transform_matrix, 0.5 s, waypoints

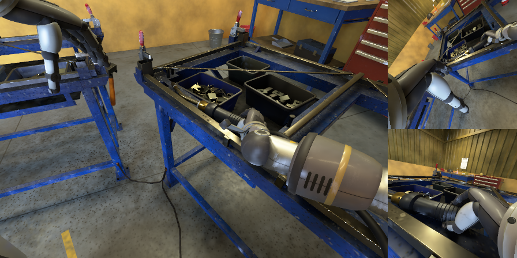R 788 95 140, 47 50 -73, 88 -27 39, 25, tips 12 14 104, 18 54 106, 4 49 105, -10 45 102, -23 72 92. L 506 319 382, 0 0 -100, -100 0 0, 81, tips 13 10 103, 18 -89 104, 3 -90 105, -11 -90 102, -24 -88 86. Camera 315 35 521, 68 31 -67, 41 -91 0
right matrix: 0.003 0.882 0.471 0.788 0.824 -0.269 0.499 0.095 0.567 0.387 -0.727 0.140; gripper: 0.025; thumb: 0.012 0.014 0.104; index: 0.018 0.054 0.106; middle: 0.004 0.049 0.105; ring: -0.010 0.045 0.102; little: -0.023 0.072 0.092
left matrix: 0.001 -1.000 -0.001 0.506 -1.000 -0.001 0.000 0.319 0.000 0.001 -1.000 0.382; gripper: 0.081; thumb: 0.013 0.010 0.103; index: 0.018 -0.089 0.104; middle: 0.003 -0.090 0.105; ring: -0.011 -0.090 0.102; little: -0.024 -0.088 0.086

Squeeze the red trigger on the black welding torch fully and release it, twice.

right matrix: -0.030 0.885 0.464 0.788 0.797 -0.258 0.546 0.094 0.603 0.386 -0.698 0.149; gripper: 0.010; thumb: 0.018 0.054 0.088; index: 0.016 0.029 0.095; middle: 0.004 0.039 0.101; little: -0.024 0.073 0.092
left matrix: 0.001 -1.000 0.000 0.546 -1.000 -0.001 0.000 0.293 0.000 0.000 -1.000 0.373; gripper: 0.075; thumb: 0.013 0.004 0.104; index: 0.018 -0.082 0.105; middle: 0.003 -0.082 0.105; ring: -0.010 -0.083 0.102; little: -0.024 -0.085 0.087
